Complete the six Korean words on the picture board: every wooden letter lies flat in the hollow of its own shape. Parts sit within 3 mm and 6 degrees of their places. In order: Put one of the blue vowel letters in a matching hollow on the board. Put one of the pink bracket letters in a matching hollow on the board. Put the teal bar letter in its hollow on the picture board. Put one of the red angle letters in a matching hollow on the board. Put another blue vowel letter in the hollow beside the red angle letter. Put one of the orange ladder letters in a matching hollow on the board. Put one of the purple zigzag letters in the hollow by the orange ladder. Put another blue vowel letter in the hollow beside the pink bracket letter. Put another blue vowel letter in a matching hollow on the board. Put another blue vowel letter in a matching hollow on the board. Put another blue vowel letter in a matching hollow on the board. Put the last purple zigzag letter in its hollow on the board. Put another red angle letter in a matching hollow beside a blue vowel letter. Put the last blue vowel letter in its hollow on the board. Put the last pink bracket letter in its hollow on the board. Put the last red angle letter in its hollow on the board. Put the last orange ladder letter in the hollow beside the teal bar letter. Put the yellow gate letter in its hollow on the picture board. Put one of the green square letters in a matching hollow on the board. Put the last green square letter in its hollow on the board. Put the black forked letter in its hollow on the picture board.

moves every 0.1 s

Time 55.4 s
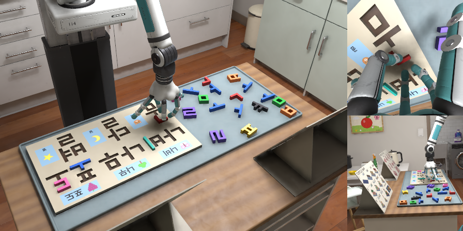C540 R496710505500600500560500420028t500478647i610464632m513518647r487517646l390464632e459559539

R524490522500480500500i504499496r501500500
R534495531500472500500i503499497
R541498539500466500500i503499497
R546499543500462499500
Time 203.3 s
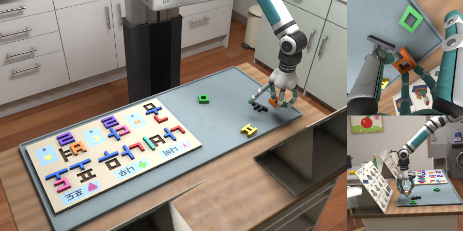C540 R601706515500600500529500404038t500473647i603466637m516523646r485522647l398467638e549584579

R440497480500542500500
R438498480500544500500
R437499480500545501500
R437499480500546501500r500496498
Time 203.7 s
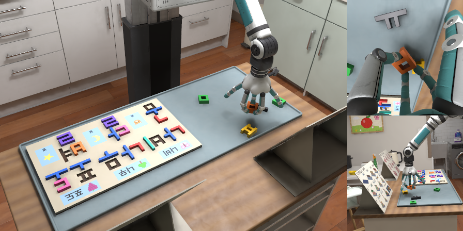C540 R574705506500600500463500407038t500473647i603466637m516523646r485522647l398467638e536577574

R437499480500546500500
R437499480500545500500
R437499479500545500500
R438499479500546501500
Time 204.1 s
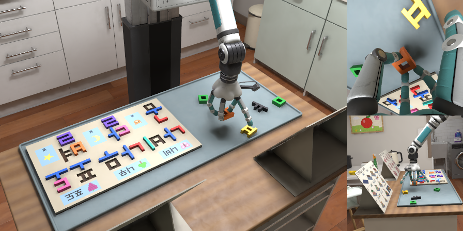C540 R546705497500600500412500453038t500473647i603466637m516522646r485521646l398467638e523574569

R437499480500546501500
R438499480500546500500
R438499480500546500500
R438500480500545501500
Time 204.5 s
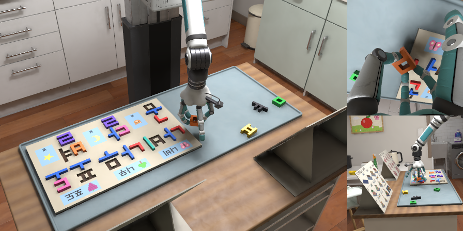C540 R519705488500600501402500522038t500473647i603466637m516522646r485521646l398467638e508575564

R438501480500545501500
R442503481499543501500
R447506483500538501500
R459509487500530501500
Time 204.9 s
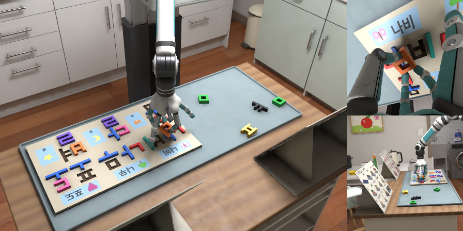C540 R494708480500600501433499574038t500473647i603466637m516522646r485521646l398467638e495581561

R471512491499522501500
R483512495499512500500
R492510498500505500500
R498507501
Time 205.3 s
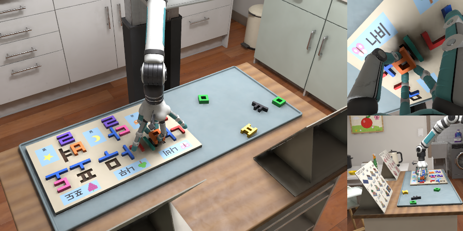C540 R488713478500600501446499584038t500473647i603466637m516522646r485521646l398467638e491587559

R500504501499500501500
Rm501498499r500497499
hold
hold
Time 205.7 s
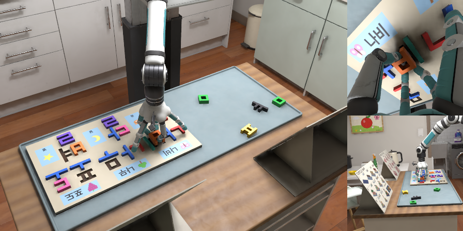C540 R488714478499600500446499584038t500473647i603466637m516522646r485521646l398467638e491588558

hold
R501499501
R502499501
hold
hold
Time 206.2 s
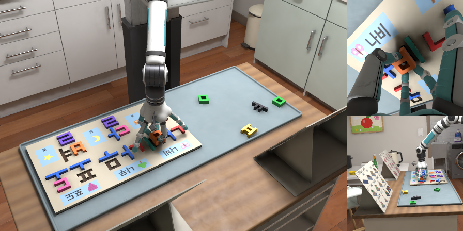C540 R488714478499600500446499584038t500473647i603466637m516522646r485521646l398467638e491588558

hold
R499499502499499499500
R499499502498498499500
R499500501
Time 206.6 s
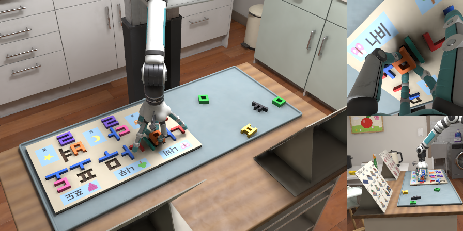C540 R488714478500600499444501583038t500473647i603466637m516522646r485521646l398467638e491587559

R500501501
R500503501
R500505501
R500504501
